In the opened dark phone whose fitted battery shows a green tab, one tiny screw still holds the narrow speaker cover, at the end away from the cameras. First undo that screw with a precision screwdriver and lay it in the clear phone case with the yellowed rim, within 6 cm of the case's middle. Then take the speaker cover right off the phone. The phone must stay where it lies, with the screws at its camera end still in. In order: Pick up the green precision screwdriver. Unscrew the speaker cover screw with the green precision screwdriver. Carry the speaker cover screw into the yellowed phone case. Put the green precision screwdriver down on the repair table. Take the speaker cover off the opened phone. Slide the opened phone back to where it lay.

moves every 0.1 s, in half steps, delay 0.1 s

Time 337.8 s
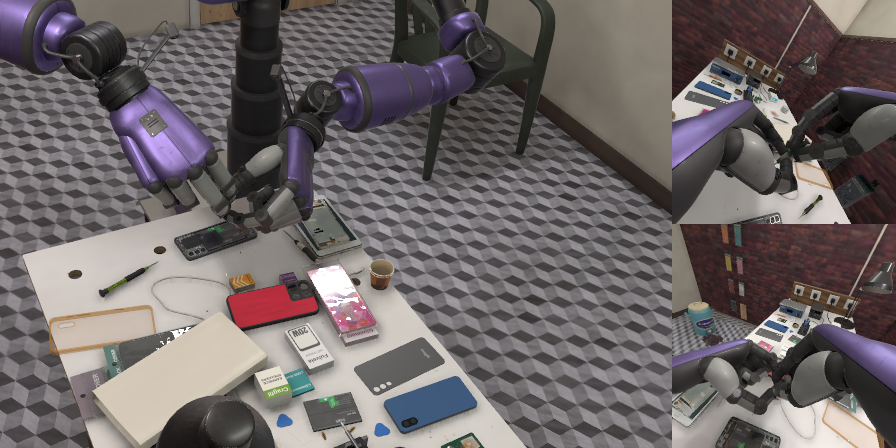C540 R465734546536590523556499417000t527570718i541592719m511597720r482575598l461574589e305659609 L467746545421538452448500586000t530438695i531402698m512421610r483424598l461427589e601726686

Lt500504500i499497500
Lt500508500i499489499m500502507r499501503l500501503
Lt500505501i499491500m500503512r499500507l501504509
Lm499503513r499503507l501502506
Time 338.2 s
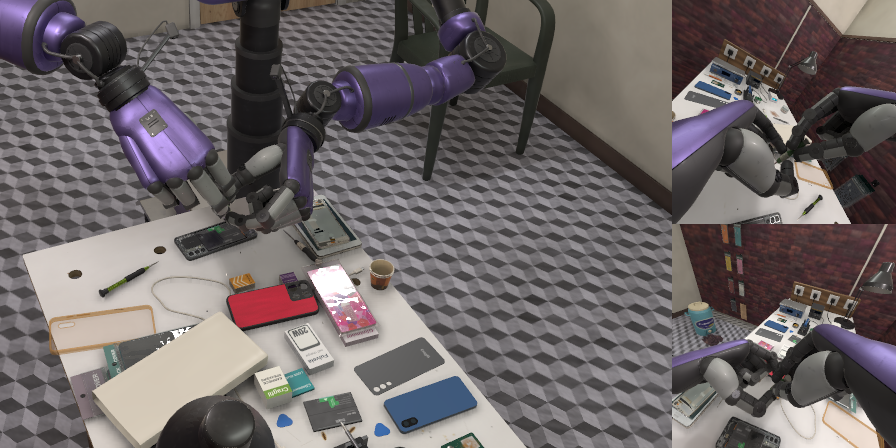C540 R465734546536590523555499417000t527570718i541592719m511597720r482575598l461574589e305659609 L467746545421538452448500586009t530444695i530394698m512423614r483425600l461428591e601726686

Rt499507497r500501499 Lt500499500m499500511r500504511l502504506
Lm499499508r500504509l502503505
Lm500500504r500502508l502502505
Lm500499503l501500503
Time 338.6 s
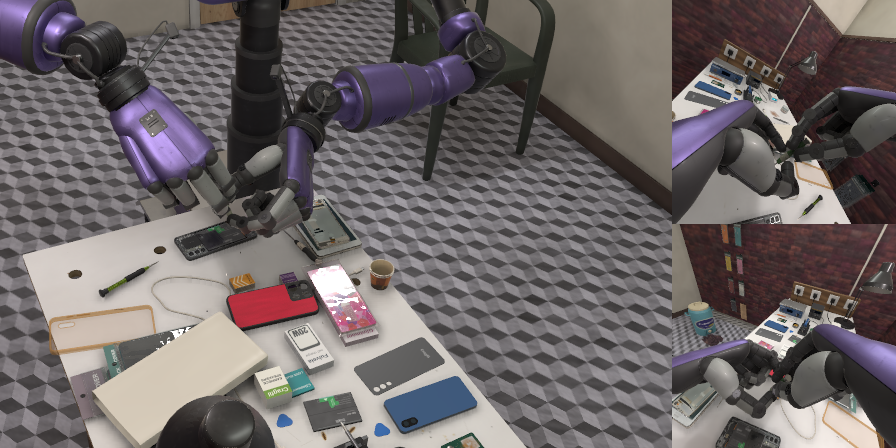C540 R465734546536590523555499417000t527570717i541592719m511597719r483575598l461574589e305659609 L467746545421538452448500586010t530444695i530391698m511424628r483429613l463433601e601726686

Ll500499502
Ll500499502
Lm500500501l500499502
hold
L505496506
L513492512
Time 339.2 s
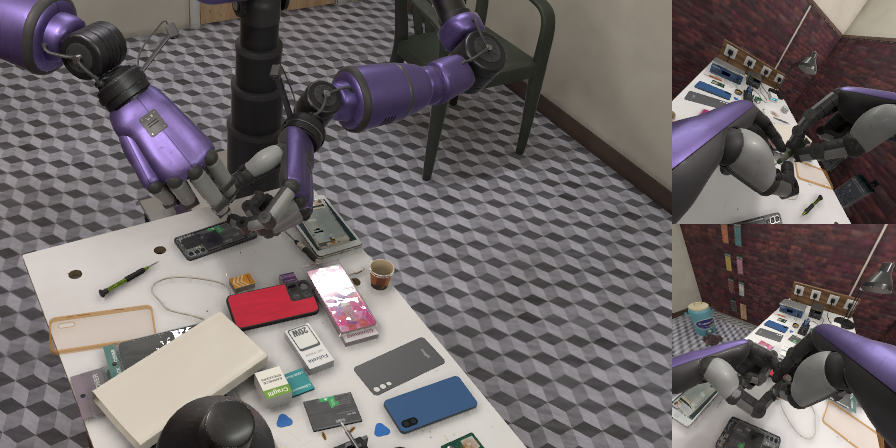C540 R465734546536590523555499417000t527570717i541592719m511597719r483575598l461574589e305659609 L467746545421538452448500586010t530444695i530391698m511424630r483430615l463432604e601726686

L522486517
R499498504 L530482520
L533482522
Rt498507498 L533482522e539482514
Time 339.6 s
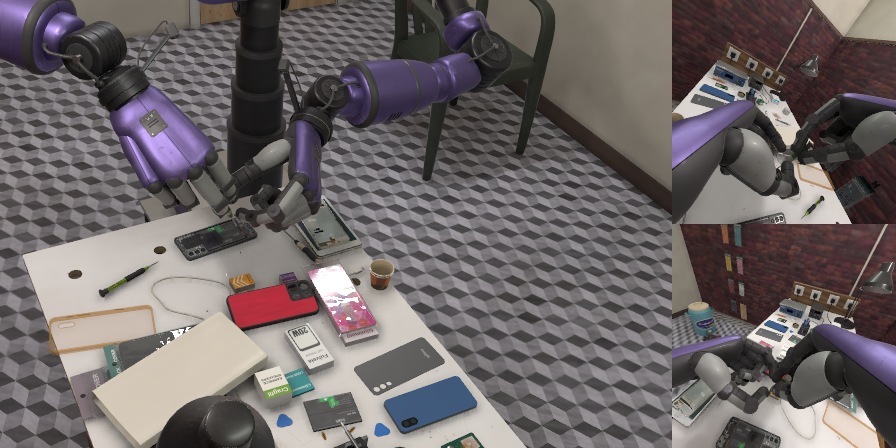C540 R465734546536590523556499417000t527570717i541592719m511597719r483575598l461574589e305659609 L473744549421538451448500585010t530444695i530391698m511424630r483430615l463432604e608726690

L528484519
L519488514
L510496507
L502496504
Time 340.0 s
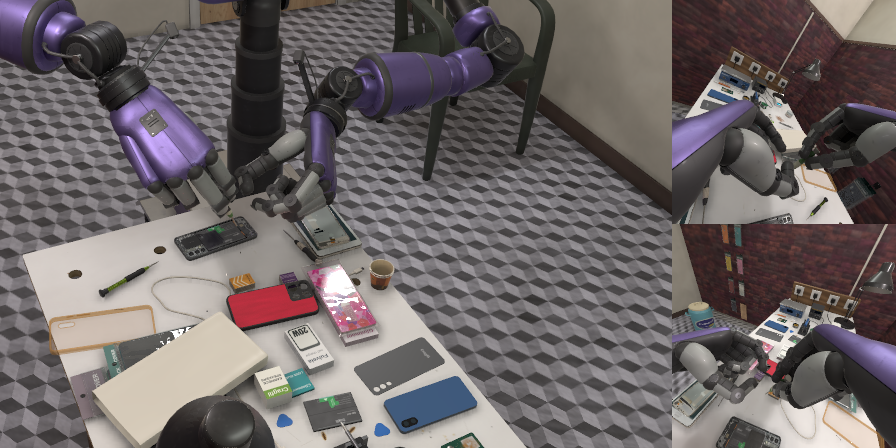C540 R465734546536590523556499417000t527570717i541592719m511597719r483575598l461574589e305659609 L479741552421538452448500585010t530444695i530391698m511424630r483430615l463432604e612724692

hold
hold
L513498512
R499500502 L529498522e530494517
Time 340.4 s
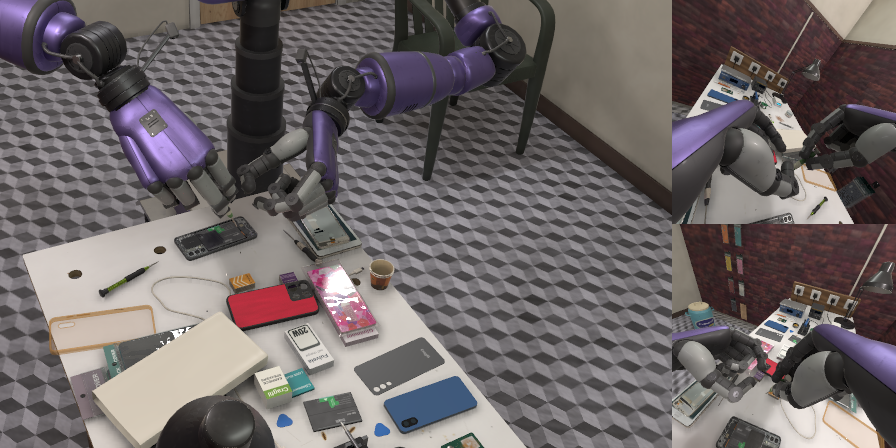C540 R465734546536590523555499417000t527570717i541592719m511597719r483575598l461574589e305659609 L479741553421538452448500586010t530444695i530391698m511424630r483430615l463432604e614724693

R499510502497502500500 L548496533e546490529
R496522502493502502500t498508498m499494497 L557494540e556490539
R490534503489502502500 L561496543e559490544
R490544503484504501500t498507498 L559496541e557488545
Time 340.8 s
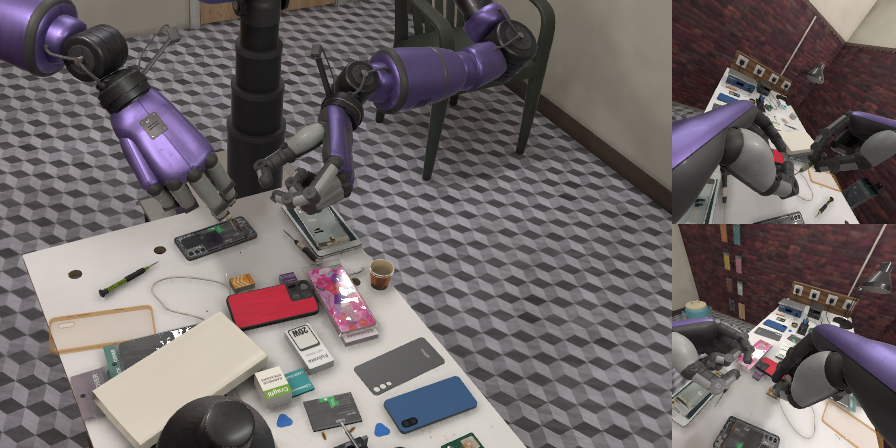C540 R464738545535592519555496416000t527570717i541592719m511597719r483575598l461574589e305660610 L491740560421538451447500585010t530444695i530391698m511424630r483430615l463432604e625722701

R490548503484504501500t498508497i499498499m500493497 L553496537e549488541
R490546503484504501500t498509497i499497499 L545496533e542486534
R490542503486504502500t499511496m500492496 L535498526
R490536503489504502500 L527498520
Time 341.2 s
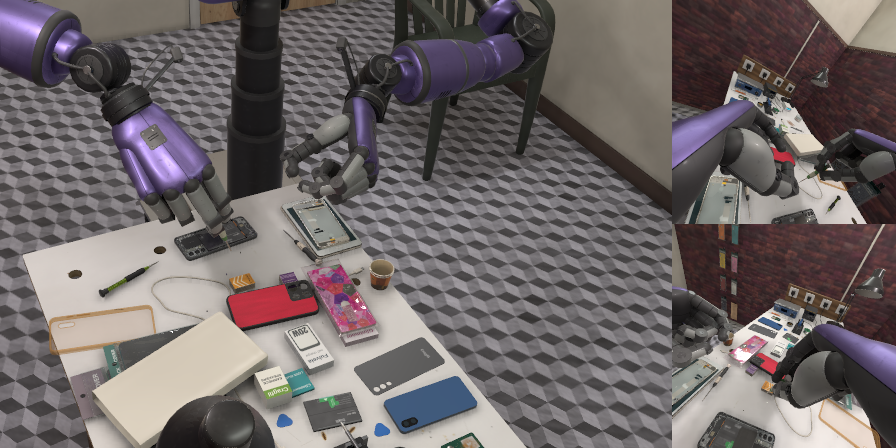C540 R462748544534594507552487416000t526570717i541592718m511597719r483575598l461574589e303663611 L502739568421538451448500585010t530444695i530391698m511424630r483430615l463432604e635721710

R494528501492502501500 L513498512
R496522502493502502500t498506498i500498499m500494497 L504500505
R498512503
R498502503
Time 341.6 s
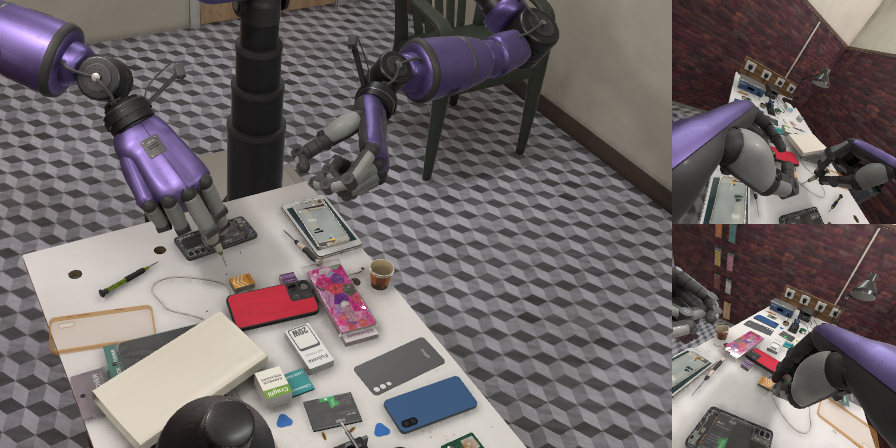C540 R461755544533594501551483416000t526570717i541592718m511597719r483575598l461574589e303665611 L505739569421538452448500585010t530444695i530391698m511424630r483430615l463432604e637721712

Rt498508498m499493497
hold
R499500502
R499504502m500493497
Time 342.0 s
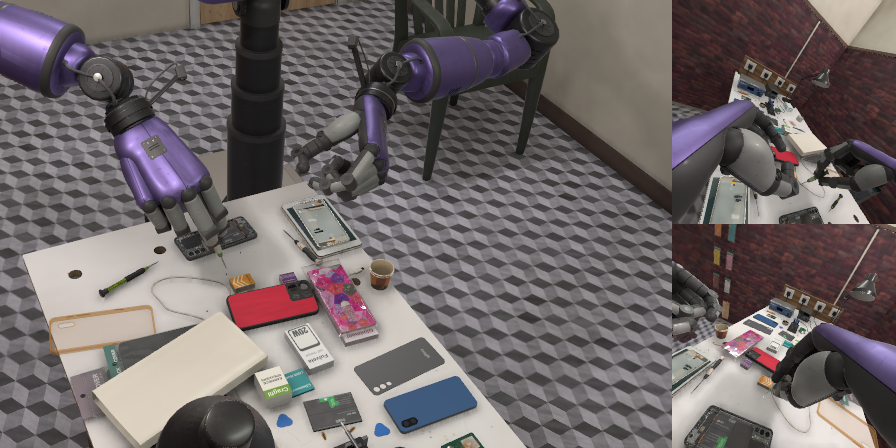C540 R461755544533594501551483416000t526570717i541592718m510597719r483575598l461574589e303665611 L505739570421538452448500586010t530444695i530391698m511424630r483430615l463432604e637721712

R499508502
R499510502498500499500
R499510502
R498506503t498509497i499498499
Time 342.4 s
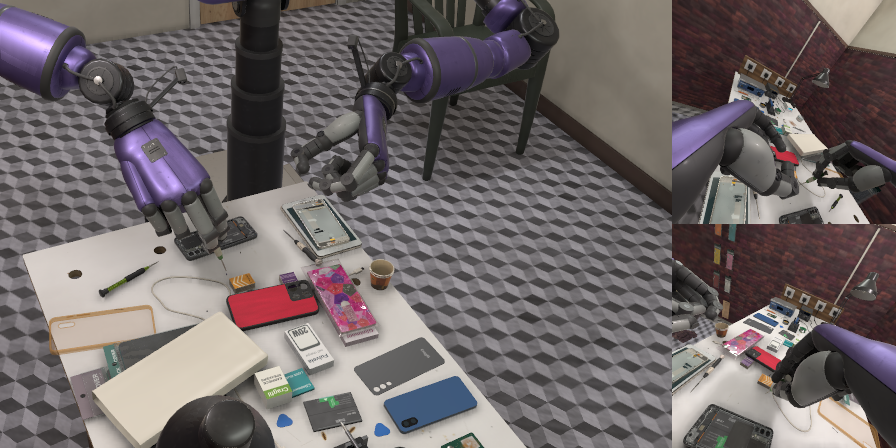C540 R461757544533594501551482416000t526570718i541592718m511597719r483575598l461574589e303665611 L505739569421538452448500586010t530444695i530391698m511424630r483430615l463432604e637721712

R498502503
R499500502
R499500502t498508497
R499500502
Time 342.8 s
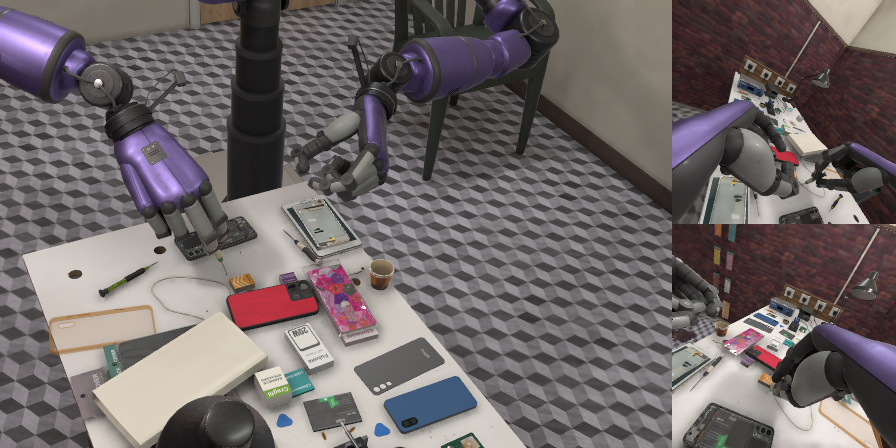C540 R461758544534594500551482416000t526570717i541592718m511597719r483575598l461574589e303666611 L505739570421538452448500586010t530444695i530391698m511424630r483430615l463432604e637720712

Rt498506498i500499500m500493497
hold
hold
hold
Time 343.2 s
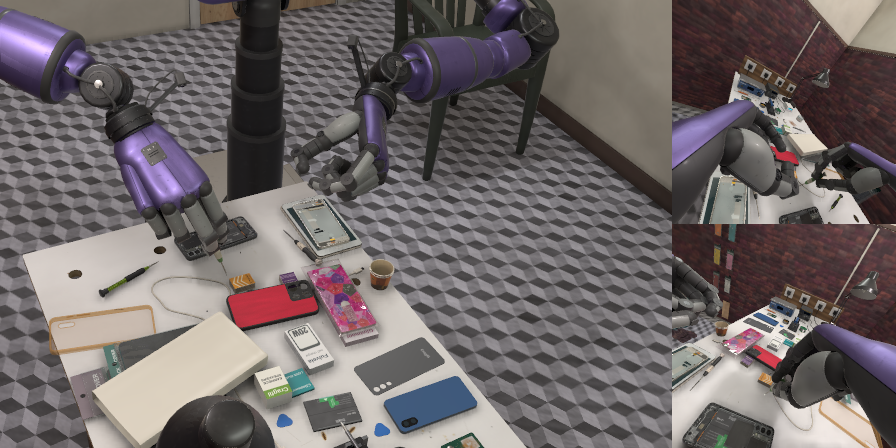C540 R461758544534594500551482416000t526570717i541592718m511597719r483575598l461574589e303666611 L505739569421538452448500586010t530444695i530391698m511424630r483430615l463432604e637721712

R499496502
R499492502
R500488503
R499486504t499508497i499498499
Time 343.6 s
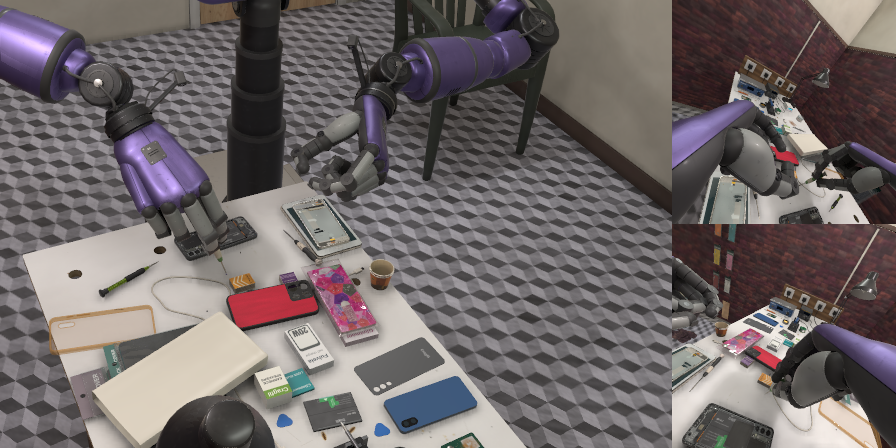C540 R461757544534594500551482416000t526570717i541592718m511597719r483575598l461574589e303665611 L505739569421538452448500586010t530444695i530391698m511424630r483430615l463432604e637721712

R498482503
R499478502t499509497m499492496
R500478503t499510497
R500482503t499507498i500499500m500493497
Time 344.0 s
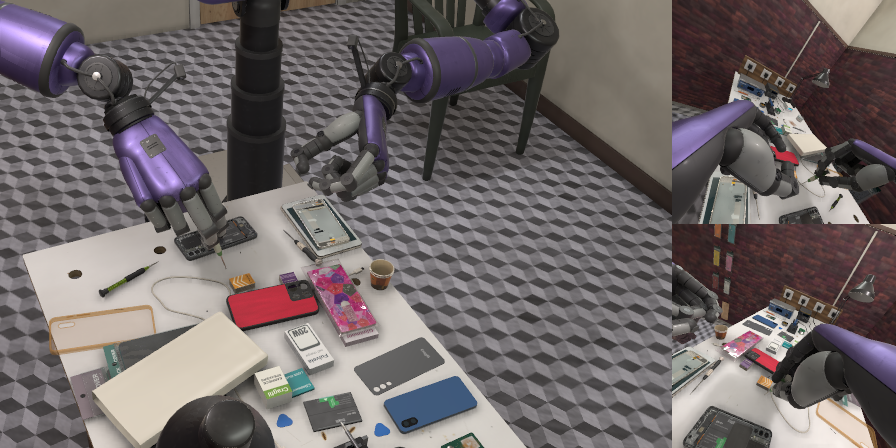C540 R461753544534594500551482416000t526570717i541591718m511597719r483575598l461574589e303665612 L505739569421537452448500586010t530444695i530391698m511424630r483430615l463432604e637721712

hold
hold
hold
hold
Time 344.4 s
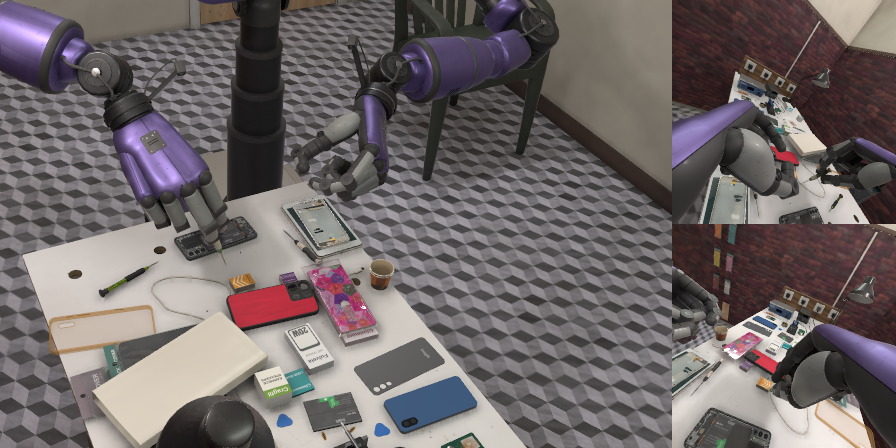C540 R461752544534594500551482416000t526570717i541592718m511597719r483575598l461574589e303665612 L505739569421538452448500586010t530444695i530391698m511424630r483430615l463432604e637721712

R486488492
R471480478
R456472462499500502500t498508497i499498499
R446470455498500503500t499510497m499492496
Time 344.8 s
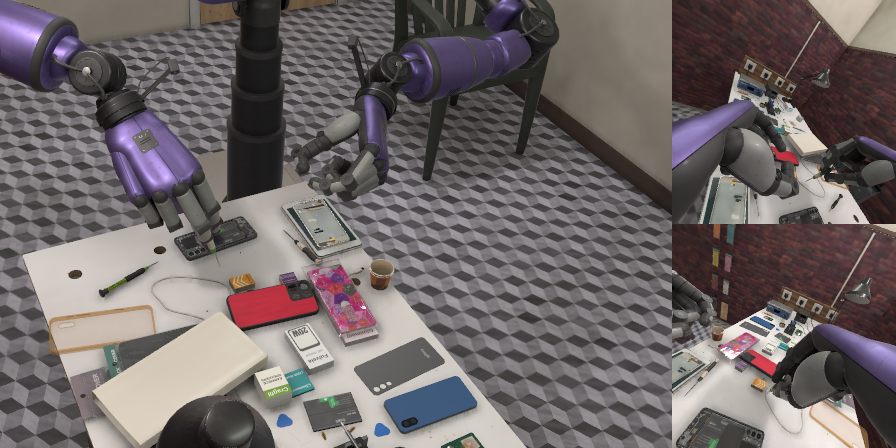C540 R457749540533594500551482416000t526570717i541592718m511597719r483575598l461574589e301664614 L505739570421537452448500586010t530444695i530391698m511424630r483430615l463432604e637721712

R444478448494500505500t499511497i499497499m499491496e500490497
R446488445491500508500
R447494443489500512500
R449498445486502512500
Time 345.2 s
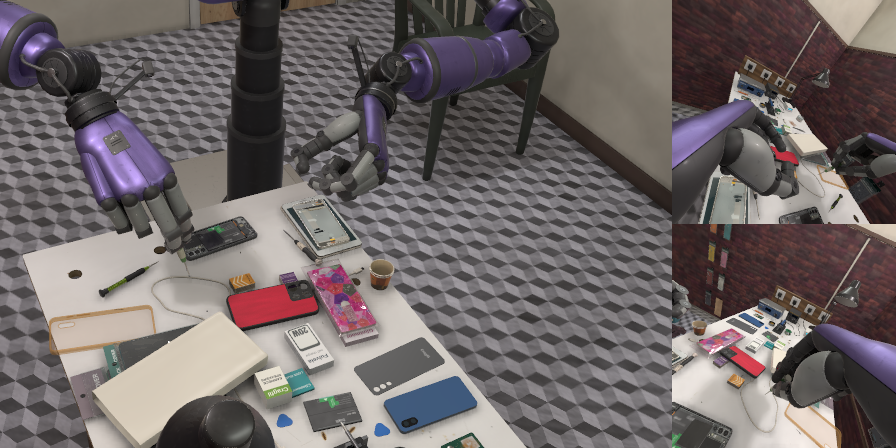C540 R443746526527596495553481417000t526570717i541592718m511597719r483575598l461574589e297663619 L505739569421538452448500586010t530444695i530391698m511424630r483430615l463432604e637720712

R449498445485502514500
R449500445485502514500
R447504443486502512500
R448510446488502509500
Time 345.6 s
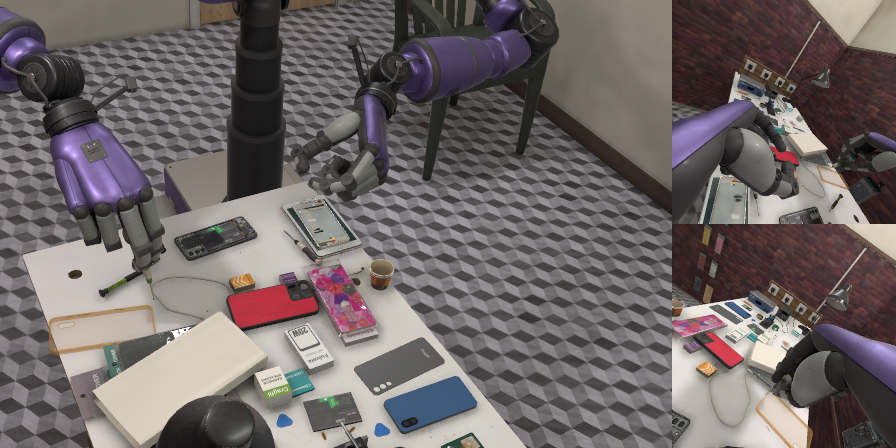C540 R431746513518597485555478419000t526570717i541592718m511597719r483575598l461574589e296664619 L505739569421538452448500586010t530444695i530391698m511424630r483430615l463432604e637720712

R452516454491502506500
R459520465
R468520473
R473518480
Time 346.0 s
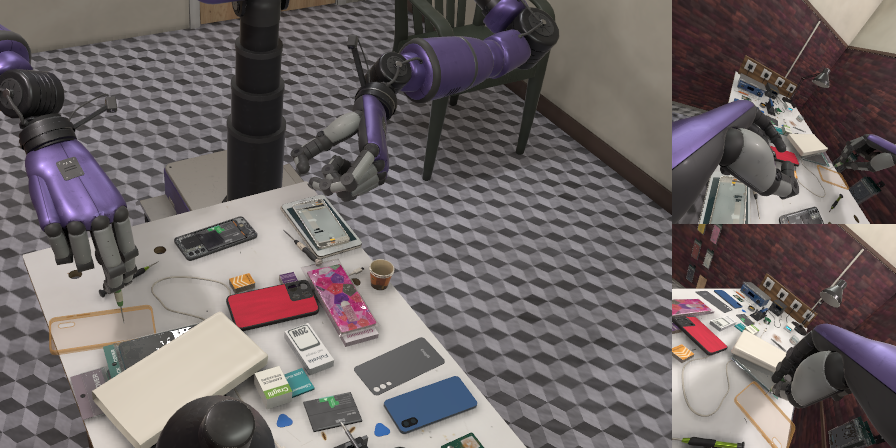C540 R423750504516597482555476420000t526570717i541592718m511597719r483575598l461574589e296664620 L505739569421538452448500586010t530444695i530391698m511424630r483430615l463432604e637720712

R484510491
hold
hold
Rt498506498i500499499m500493497
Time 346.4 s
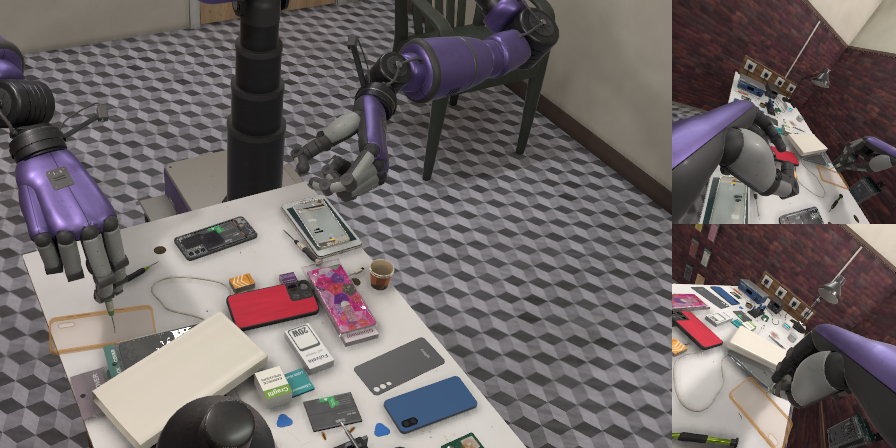C540 R421752502516597481555476420000t526570717i541592718m511597719r483575598l461574589e296665620 L505739570421538452448500586010t530444695i530391698m511424630r483430615l463432604e637720712

hold
hold
hold
hold
R500502500
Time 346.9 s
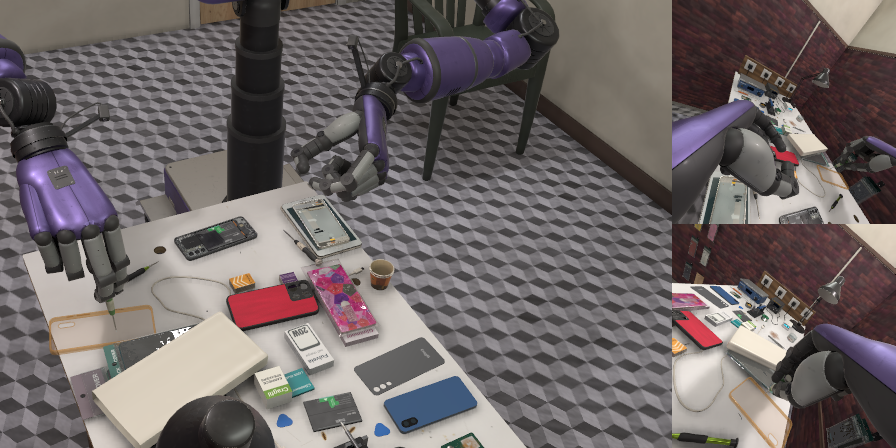C540 R421752502515597481554476420000t526570717i541592718m511597719r483575598l461574589e296665620 L505739569421538452448500586010t530444695i530391698m511424630r483430615l463432604e637720712

R503508500
R504512498
R504512498e527492463
R504510495
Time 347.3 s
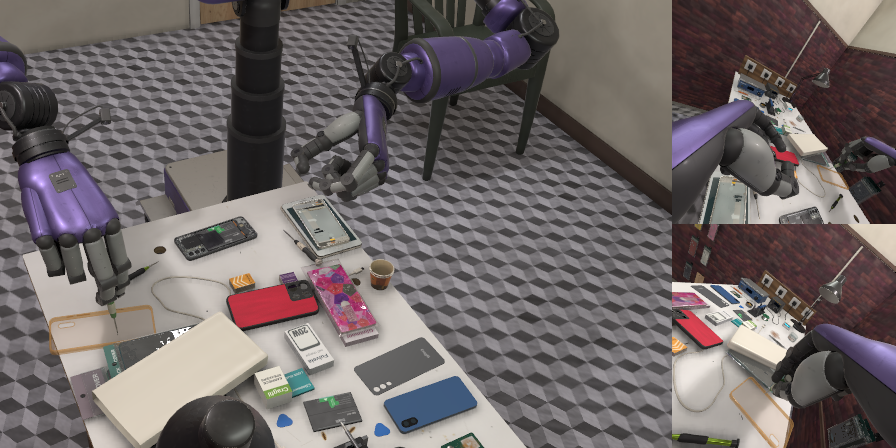C540 R421754501515597481555476420000t526570717i541592718m511597719r483575598l461574589e296665619 L505739569421538452448500586010t530444695i530391698m511424630r483430615l463432604e637720712

R505504494t498507498m499492496
R502502494
R502500494t498508497
R502498494
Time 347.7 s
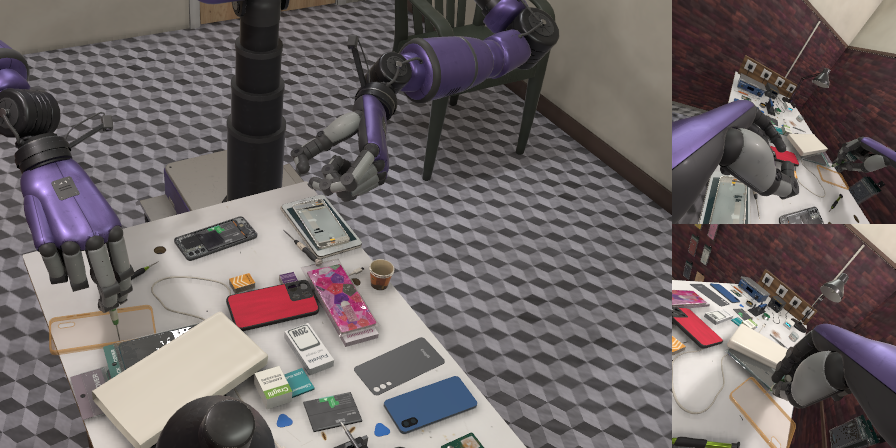C540 R422756500515597481555476420000t526570718i541592718m511596719r483575598l461574589e298664617 L505739569421538452448500586010t530444695i530391698m511424630r483430615l463432604e637720712

R502496494t499509497i499498499
R502496491
R502496491
R502498491t498506498i500499500m500493497
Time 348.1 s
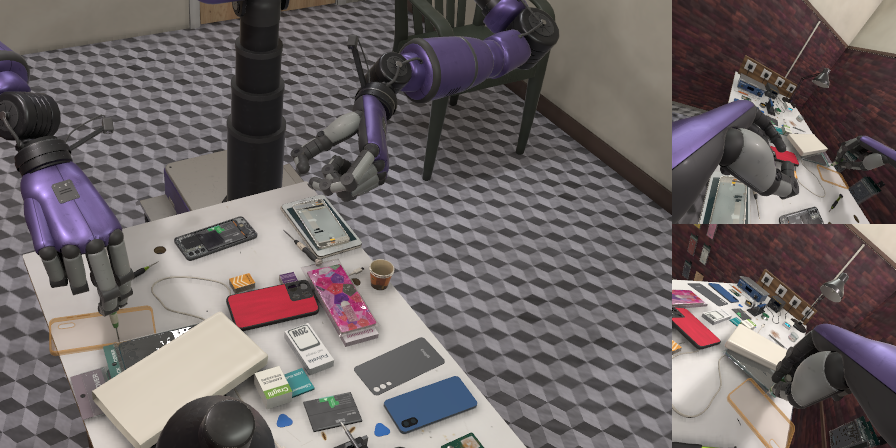C540 R423756497515597482555476420000t526570717i541592718m510596719r483575598l461574589e300664615 L505739569421538452448500586010t530444695i530391698m511424630r483430615l463432604e637720712

R502498494
R501496496t498507498i500498500
R500496497m500492496
hold
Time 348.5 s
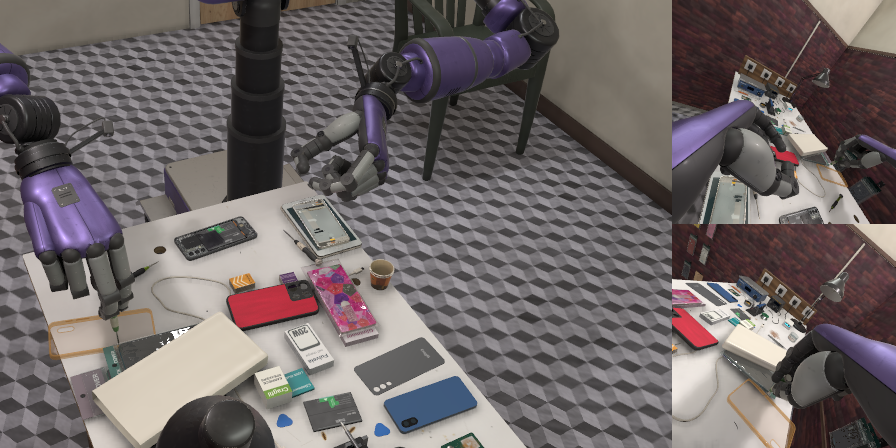C540 R423756496515597482555476420000t526570717i541592718m511597719r483575598l461574589e300664614 L505739569421538452448500586010t530444695i530391698m511424630r483430615l463432604e637720712

Rt498508497
R499498502
hold
hold
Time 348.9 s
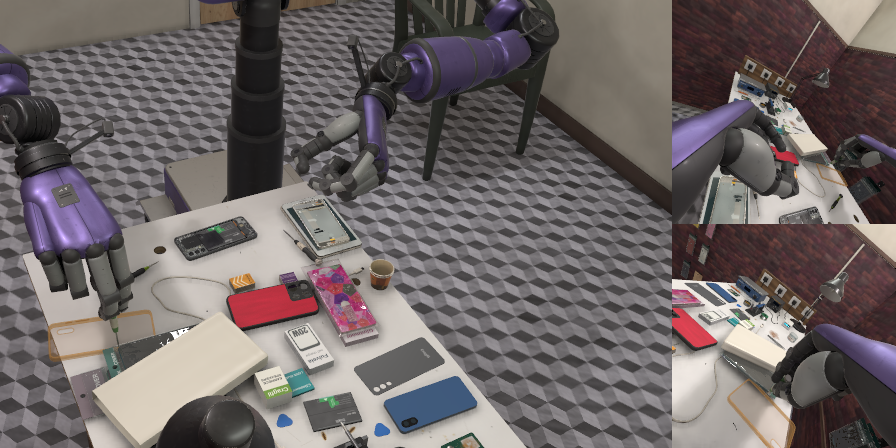C540 R424756495515597481555476420000t526570717i541591718m511596719r483575598l461574589e301664614 L505739569421538452448500586010t530444695i530391698m511424630r483430615l463432604e637720712

hold
hold
hold
hold
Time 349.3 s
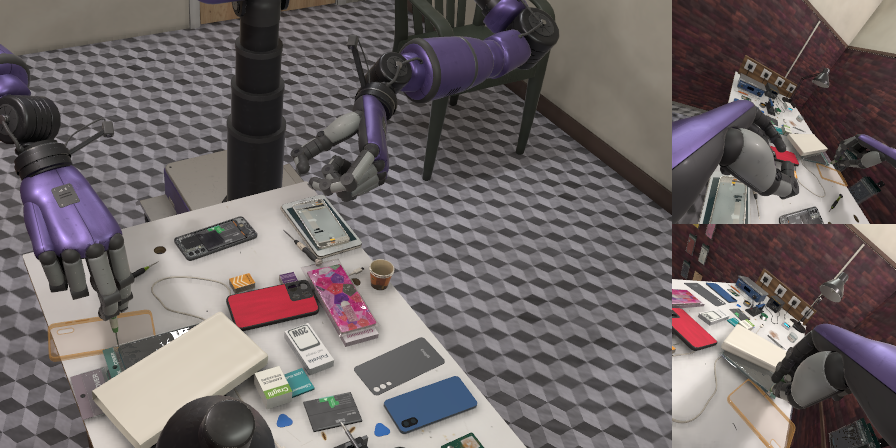C540 R424756495515597481555476420000t526570717i541591718m511596719r483575598l461574589e301664614 L505739569421538452448500586010t530444695i530391698m511424630r483430615l463432604e637720712

hold
hold
hold
hold
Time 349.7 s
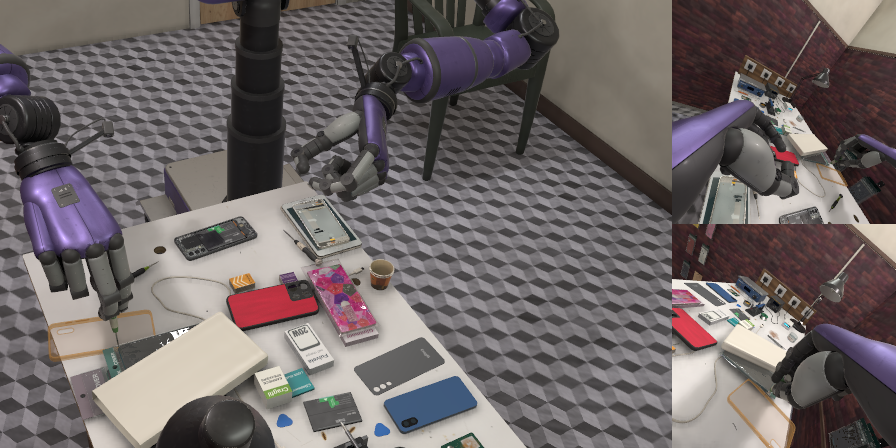C540 R424756495515597481554476420000t526570717i541591718m511596719r483575598l461574589e301664614 L505739569421538452448500586010t530444695i530391698m511424630r483430615l463432604e637720712

hold
hold
hold
hold
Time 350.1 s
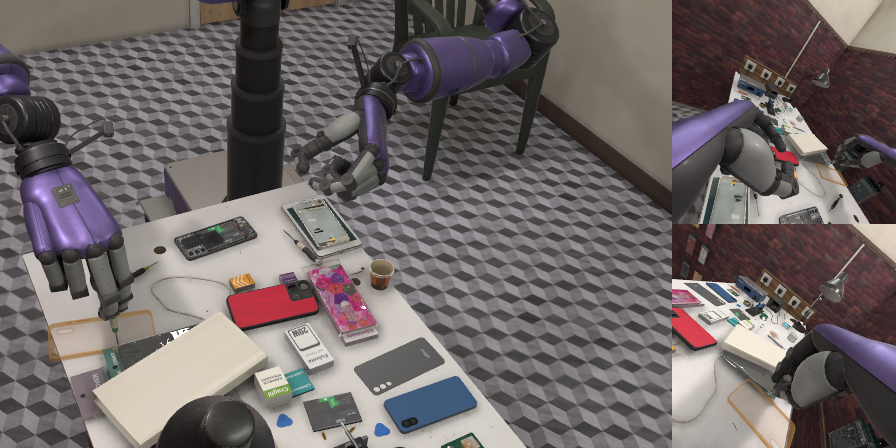C540 R423756495515597481554476420000t526570717i541591718m511596719r483575598l461574589e301664614 L505739569421538452448500586010t530444695i530391698m511424630r483430615l463432604e637720712

hold
hold
hold
hold
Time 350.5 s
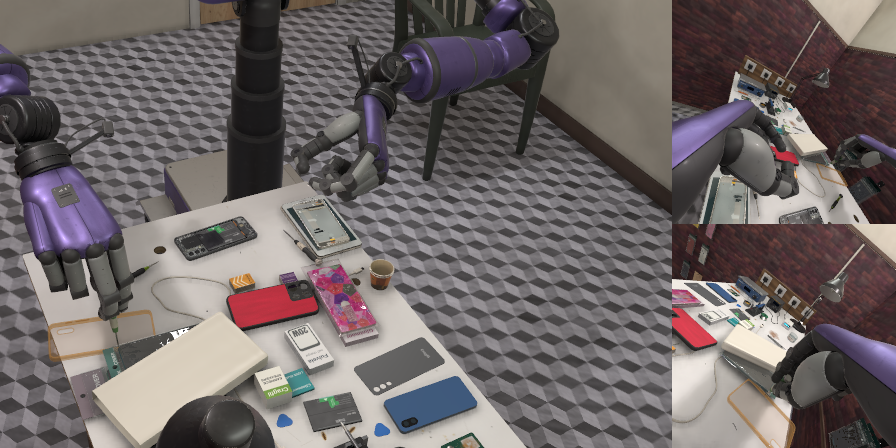C540 R423756495515597481554476420000t526570717i541591718m511596719r483575598l461574589e301664614 L505739569421538452448500586010t530444695i530391698m511424630r483430615l463432604e637720712

hold
hold
hold
hold
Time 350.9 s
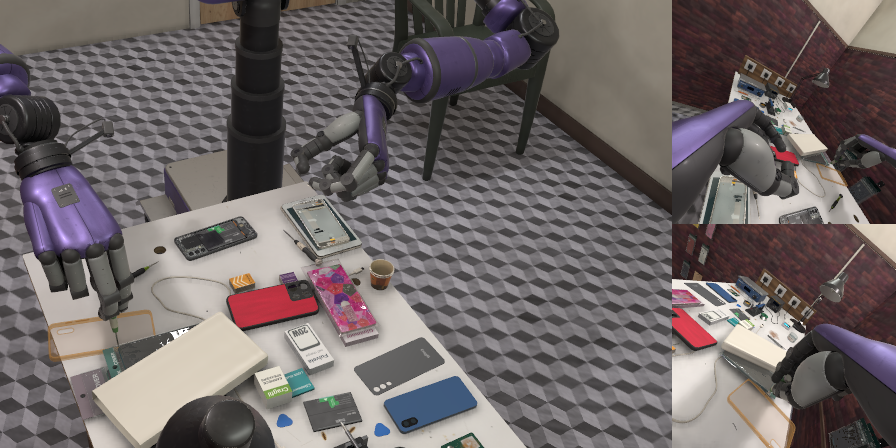C540 R423756495515597481554476420000t526570717i541591718m511596719r483575598l461574589e301664614 L505739569421538452448500586010t530444695i530391698m511424630r483430615l463432604e637720712

hold
hold
hold
hold
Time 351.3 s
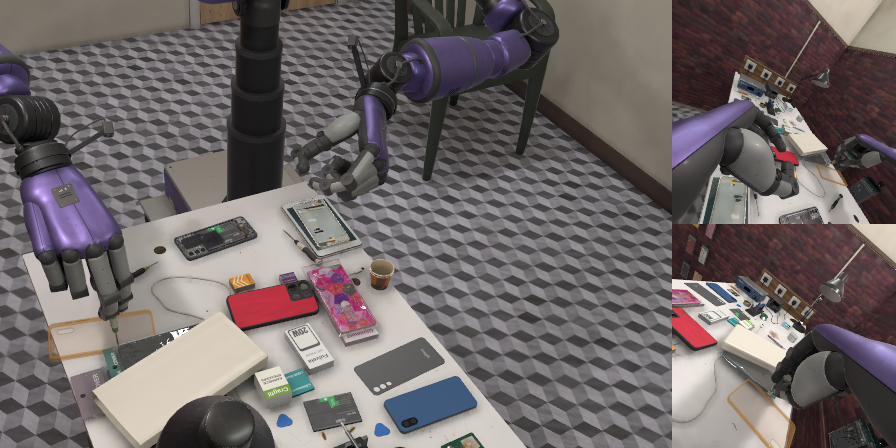C540 R423756495515597481554476420000t526570717i541591718m511596719r483575598l461574589e301664614 L505739569421538452448500586010t530444695i530391698m511424630r483430615l463432604e637720712

hold
hold
hold
hold
